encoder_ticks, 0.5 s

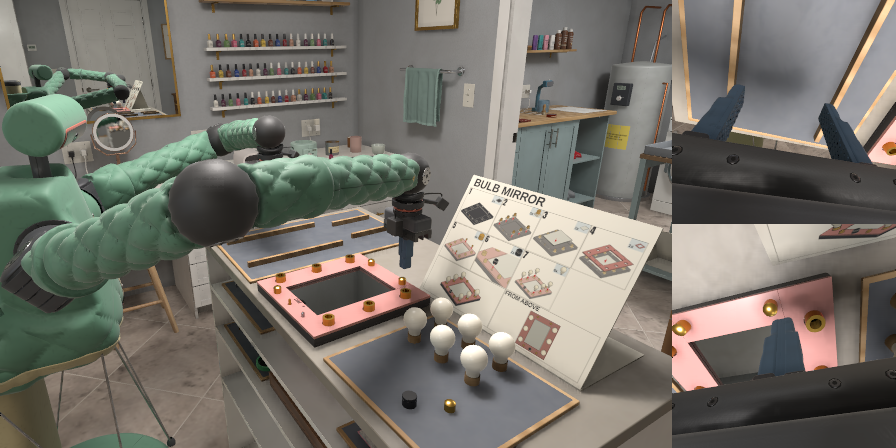R joints -48 130 48 94 115 -81 23, 812 -401 89, -1 0 -100, 17 -98 0, 0. L joints 103 32 -80 116 -73 100 -83, 612 7 131, 0 0 -100, 18 -98 0, 78. Torso joints 488. Base. Camera 308 -1269 552, 34 87 -35, 93 -37 -2
1498,3528,2599,3117,3355,1122,2306,0,3217,2410,1140,3370,1215,3184,1104,78,488,0,0,2048

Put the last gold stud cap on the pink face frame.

1555,3424,2567,3113,3320,1067,2218,14,3215,2412,1139,3371,1213,3183,1103,78,489,0,0,2048
